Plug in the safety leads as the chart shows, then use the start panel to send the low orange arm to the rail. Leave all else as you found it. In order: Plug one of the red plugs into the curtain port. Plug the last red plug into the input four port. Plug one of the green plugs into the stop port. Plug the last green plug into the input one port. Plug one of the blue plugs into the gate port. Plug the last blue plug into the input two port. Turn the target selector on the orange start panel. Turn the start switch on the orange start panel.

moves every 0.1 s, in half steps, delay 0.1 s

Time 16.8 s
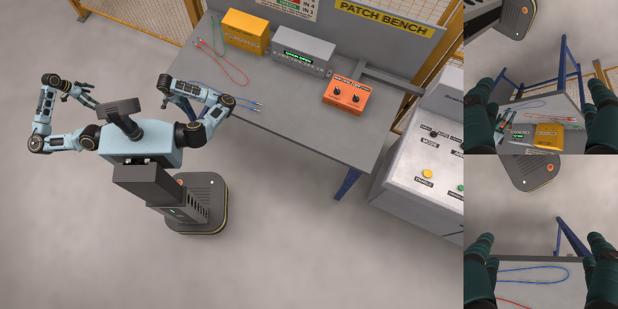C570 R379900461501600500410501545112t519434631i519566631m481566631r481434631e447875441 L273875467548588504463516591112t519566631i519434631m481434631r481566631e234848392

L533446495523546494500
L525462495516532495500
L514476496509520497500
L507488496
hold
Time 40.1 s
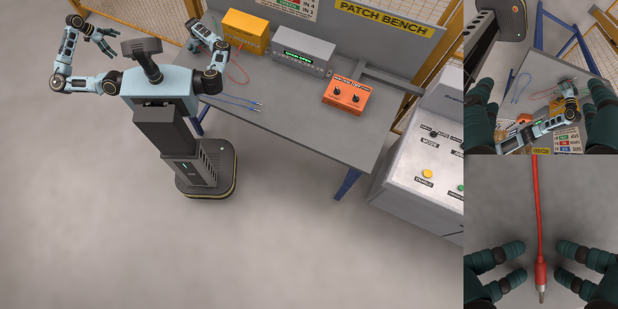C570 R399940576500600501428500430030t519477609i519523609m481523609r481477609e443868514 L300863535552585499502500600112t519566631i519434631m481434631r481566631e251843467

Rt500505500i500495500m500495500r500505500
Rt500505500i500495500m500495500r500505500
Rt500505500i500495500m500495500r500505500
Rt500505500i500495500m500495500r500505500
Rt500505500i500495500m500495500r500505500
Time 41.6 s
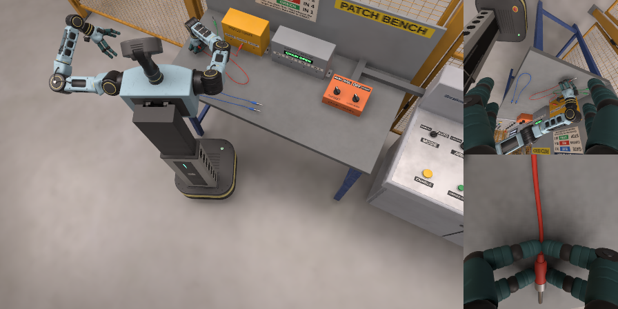C570 R399940576500600500428500430000t519494610i519508610m481512608r481487608e443868514 L300863535552585499502500600112t519566631i519434631m481434631r481566631e251843467

Ri500492494m500495497r500506497
Rt500504497i500494496m500497498r500503498
hold
hold
Rr500504498
hold
R505500497
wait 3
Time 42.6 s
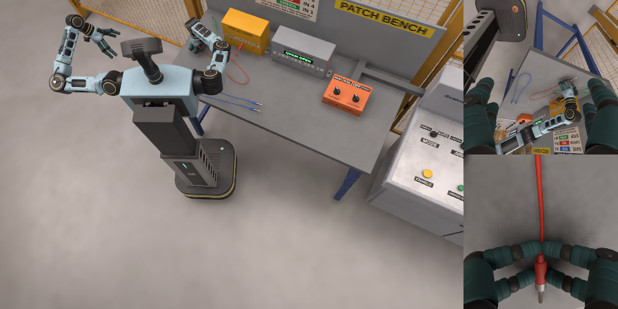C570 R399940576500600501428500430000t519494610i519508610m481512608r481487608e443868514 L300863535552585499502500600112t519566631i519434631m481434631r481566631e251843467

R503494497
R503484497
R501462498
R501444498
R501438496e515474511
R501446496
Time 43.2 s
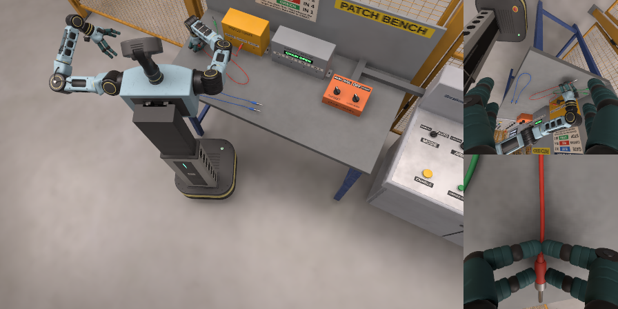C570 R399935576500600501428500430000t519494610i519508610m481512608r481487609e445867515 L300863535552585499502500600112t519566631i519434631m481434631r481566631e251843467

R503464497
hold
R502494499
hold
hold
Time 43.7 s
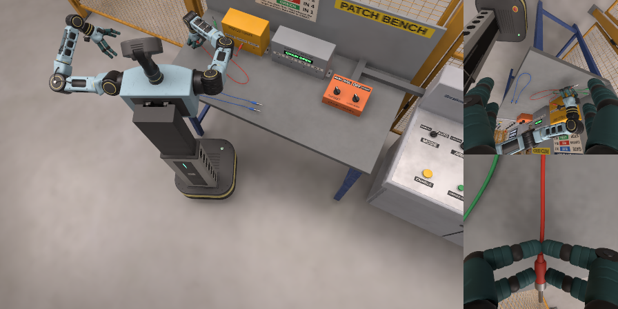C570 R399928576500600501428500430000t519494610i519508610m481512608r481487609e448864516 L300863535552585499502500600112t519566631i519434631m481434631r481566631e251843467

R501498496
R499490491500504500500
R496478484500508500500
R496462472500512500500
R500452460500518500500
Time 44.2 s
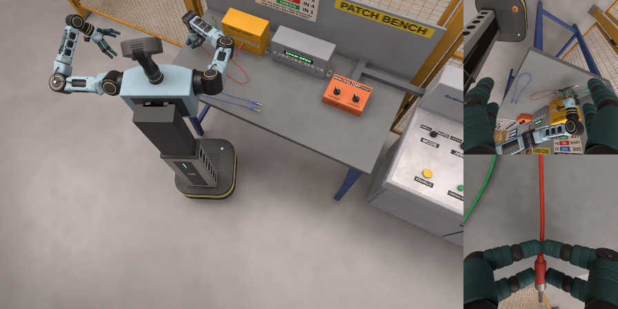C570 R399925574500600501426500432000t519494610i519508610m481512608r481487609e448863516 L300863535552585499502500600112t519566631i519434631m481434631r481566631e251843467

R520452450500522500500
R545460443498524499500
R576476437498524501500
R599488436498524501500
R614498436498526501500
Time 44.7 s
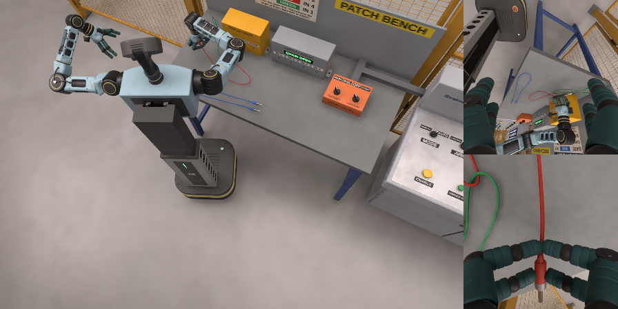C570 R407917563500600501416501446000t519494610i519508610m481512608r481487609e462863512 L300863535552585499502500600112t519566631i519434631m481434631r481566631e251843467

R620502436498526499500e604494433
R620504434498524499500e600486426
R620502434498524499500
R620502434496524499500
R622502435498524499500
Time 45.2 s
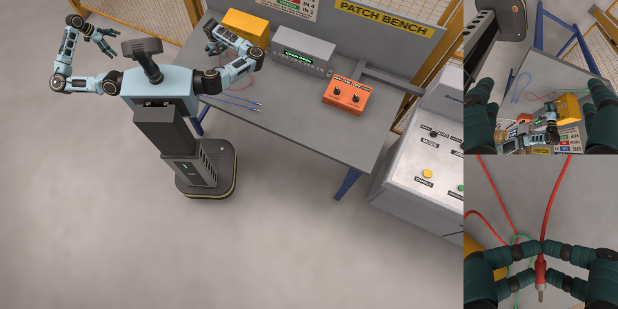C570 R432917549500600502407500462000t519494610i519508610m481512608r481487609e485862496 L300863535552585499502500600112t519566631i519434631m481434631r481566631e251843467

R622504435498524499500
R620504434498524499500
R620502436498524499500
R620502436498526499500
R620502436498526499500
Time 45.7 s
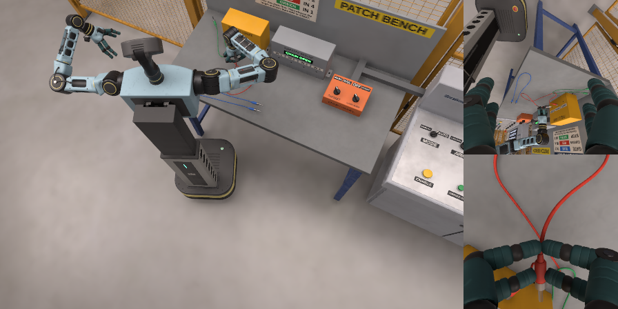C570 R459918536500600501402500480000t519494610i519508610m481512608r481487609e501854474 L301863535552585499502500600112t519566631i519434631m481434631r481566631e251843467

R618502436498524499500
R618502436498524499500
R618500436498524499500
R617500438500524500500
R617502438500524500500
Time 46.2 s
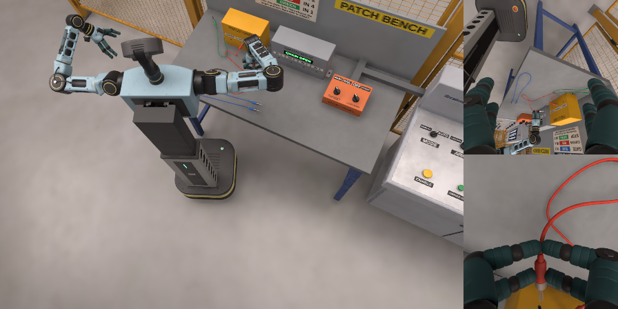C570 R485919522499600501400499499000t519494610i519508610m481512608r481488608e506840454 L301863535552585499502500600112t519566631i519434631m481434631r481566631e251843467

R618502436500524500500
R618502436501524498500e490462449
R618500436499524498500
R617500438499524498500
R618502436498524499500
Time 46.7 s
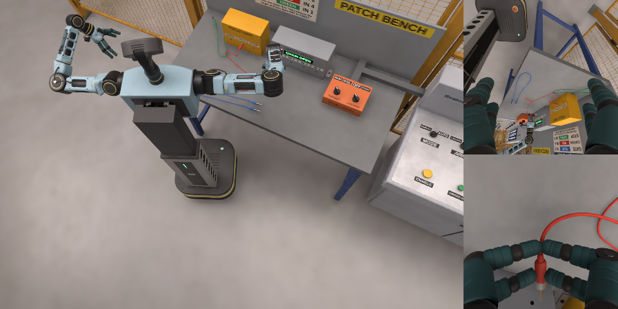C570 R511920508500600501402499518000t519494610i519508610m481512608r481488608e505829441 L301863535552585499502500600112t519566631i519434631m481434631r481566631e251842467

R618502436500524500500
R615502437501524498500
R616502435501524498500
R613502438501524498500
R609504443501524498500
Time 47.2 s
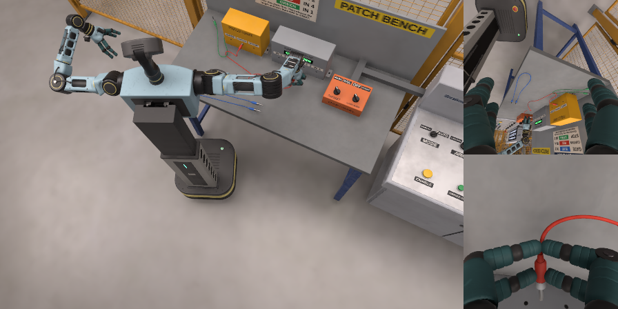C570 R537920494499600501406499535000t519494610i519508610m481512608r481488608e503826437 L301863535552585499502500600112t519566631i519434631m481434631r481566631e251842467

R596510460499520498500
R580516478499514498500
R556524502499508498500
R537528517
R518524522501502498500
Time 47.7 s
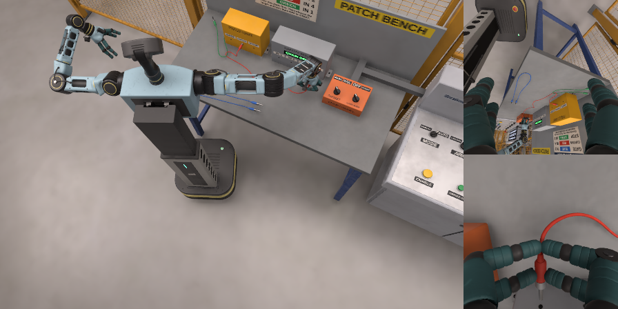C570 R555924489499600501411499546000t519494610i519508610m481511608r481488608e505832442 L301863535552585499502500600112t519566631i519434631m481434631r481566631e251842467

R509518517
R503508509
hold
hold
hold
hold
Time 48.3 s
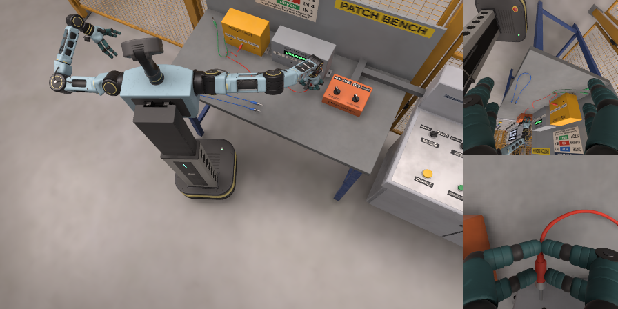C570 R558927492500600501412499547000t519494610i519508610m481511608r481488608e506836447 L301863535552585499502500600112t519566631i519434631m481434631r481566631e251842467

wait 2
R496498499
hold
R496498499
R498498499
hold
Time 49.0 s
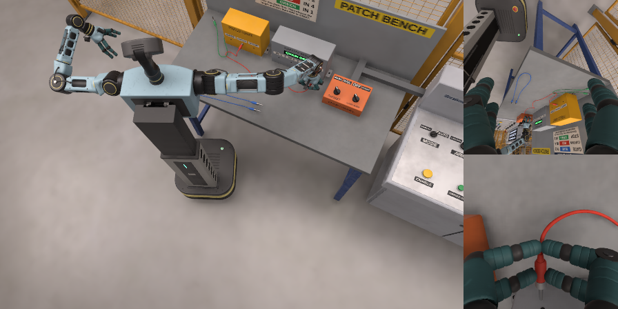C570 R557927492500600501412500547000t519494610i519508610m481511608r481488608e506836447 L301863535552585499502500600112t519566631i519434631m481434631r481566631e251842467

hold
R499498502
R501498504500502500500
R503498509501504498500
R506498514502504499500
R507498517
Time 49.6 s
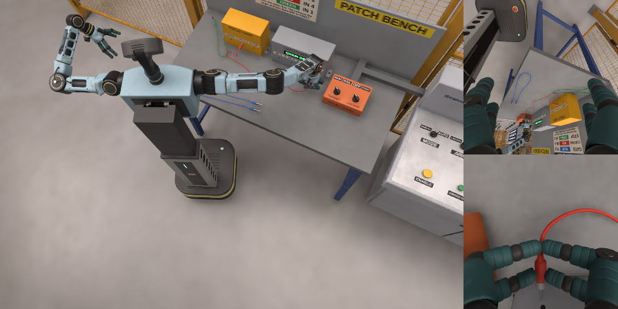C570 R558927493500600501412500548000t519494610i519508610m481511608r481488608e506837448 L301863535552585499502500600112t519566631i519434631m481434631r481566631e251842467

R509496517
R511498520
R513498521
R514498523
R513498525m500497499
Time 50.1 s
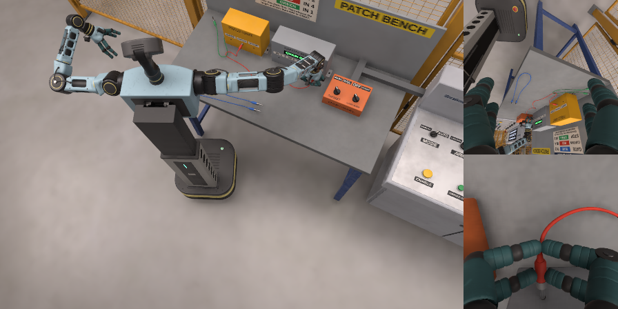C570 R560927498500600502413499549000t519494610i519508610m481511608r481488608e506840452 L301863535552585499502500600112t519566631i519434631m481434631r481566631e251842467

R513498527
R515500527
R514502523
R511502518
R510502516
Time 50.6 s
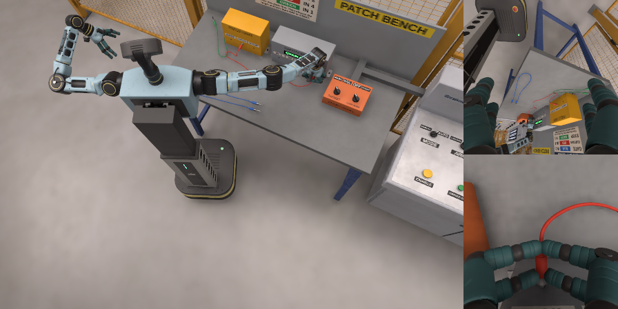C570 R562926502500600502412500548000t519495609i519507610m481511608r481490607e506844458 L300863535552585499502500600112t519566631i519434631m481434631r481566631e251842467

hold
hold
hold
hold
R506502508
R507502511
